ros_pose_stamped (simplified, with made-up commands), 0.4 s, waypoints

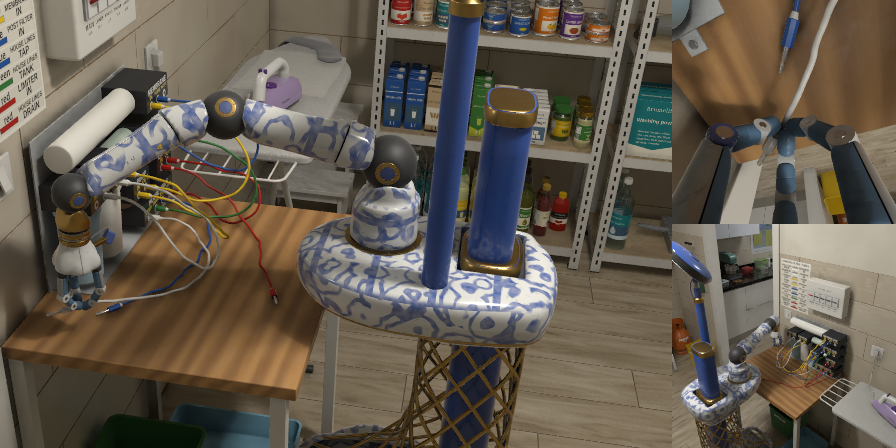R 635 238 65, 4 -1 -100, -64 77 -3, 3, tips 0 -13 146, 9 5 144, -3 4 141. Base. Camera -91 1597 1075, 14 -87 -48, -98 -18 4
pose: {position: {x: 0.6347, y: 0.2381, z: 0.0652}, orientation: {x: -0.338, y: 0.941, z: -0.011, w: 0.019}}
gripper: {position: 0.0025}
thumb: {thumb_x: 0.0000, thumb_y: -0.0128, thumb_z: 0.1458}
index: {index_x: 0.0085, index_y: 0.0054, index_z: 0.1443}
middle: {middle_x: -0.0025, middle_y: 0.0041, middle_z: 0.1413}
base: {forward: 0.0000, left: 0.0000, turn_left: 0.000}

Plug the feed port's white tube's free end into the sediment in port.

pose: {position: {x: 0.6308, y: 0.2374, z: 0.0692}, orientation: {x: -0.331, y: 0.943, z: -0.012, w: 0.019}}
gripper: {position: 0.0000}
thumb: {thumb_x: 0.0000, thumb_y: -0.0049, thumb_z: 0.1417}
index: {index_x: 0.0010, index_y: 0.0008, index_z: 0.1403}
middle: {middle_x: -0.0005, middle_y: 0.0001, middle_z: 0.1403}
base: {forward: 0.0001, left: 0.0001, turn_left: 0.000}
